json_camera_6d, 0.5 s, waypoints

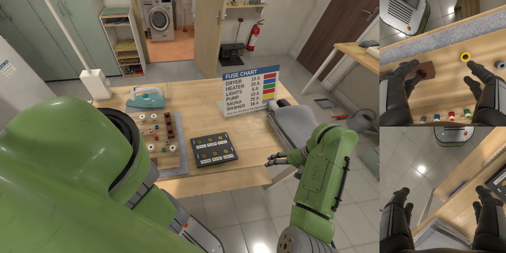R 400 187 616, 0 61 80, -80 -48 37, 126, tips 18 -74 147, 18 74 147, -18 74 147, -18 -74 147. L -390 183 728, 0 60 80, -99 -13 11, 94, tips 18 56 147, 18 -55 147, -18 -55 147, -18 55 147. Base. Head 37 53. Camera 761, 0 -60 -80
{"right": {"position": [0.400, 0.187, 0.616], "rotation": [-0.604, 0.634, -0.484, -0.797, -0.481, 0.366], "gripper": 0.126, "thumb": [0.018, -0.074, 0.147], "index": [0.018, 0.074, 0.147], "middle": [-0.018, 0.074, 0.147], "ring": [-0.018, -0.074, 0.147]}, "left": {"position": [-0.390, 0.183, 0.728], "rotation": [-0.171, 0.786, -0.594, -0.985, -0.134, 0.106], "gripper": 0.094, "thumb": [0.018, 0.056, 0.147], "index": [0.018, -0.055, 0.147], "middle": [-0.018, -0.055, 0.147], "ring": [-0.018, 0.055, 0.147]}, "base": [0.000, 0.000, 0.000], "head": [0.648, 0.920]}

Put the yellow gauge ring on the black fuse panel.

{"right": {"position": [0.402, 0.187, 0.615], "rotation": [-0.604, 0.633, -0.485, -0.797, -0.482, 0.364], "gripper": 0.126, "thumb": [0.018, -0.074, 0.147], "index": [0.018, 0.074, 0.147], "middle": [-0.018, 0.074, 0.147], "ring": [-0.018, -0.074, 0.147]}, "left": {"position": [-0.389, 0.183, 0.727], "rotation": [-0.171, 0.786, -0.594, -0.985, -0.136, 0.104], "gripper": 0.094, "thumb": [0.018, 0.055, 0.147], "index": [0.018, -0.055, 0.147], "middle": [-0.018, -0.055, 0.147], "ring": [-0.018, 0.055, 0.147]}, "base": [-0.031, 0.051, 0.003], "head": [0.647, 0.920]}
